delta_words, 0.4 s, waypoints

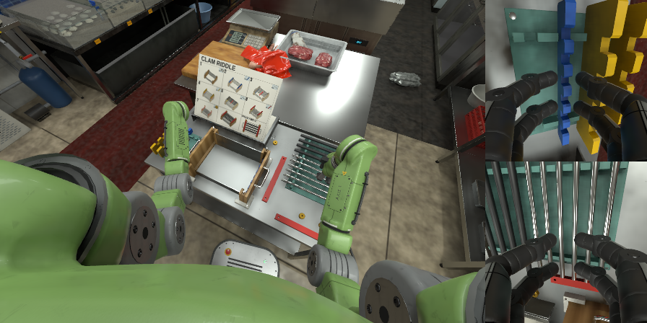R 334 642 321, 12 96 25, -42 28 -86, 18, tips 18 -17 146, 18 17 146, -18 17 146, -18 -17 146. L -328 725 536, -30 94 15, -84 -34 43, 18, tips 18 17 147, 18 -17 147, -18 -17 147, -18 17 147. Base. Head 13 60. Camera 789, 0 87 50, 100 0 0

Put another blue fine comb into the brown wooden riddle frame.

R right 0 close 1t500500500i500500500m500500500r500500500 L left 11 down 34 away 7 tipaway 0 open 1t500500500i500500500m500500500r500500500 B500500500 E499499
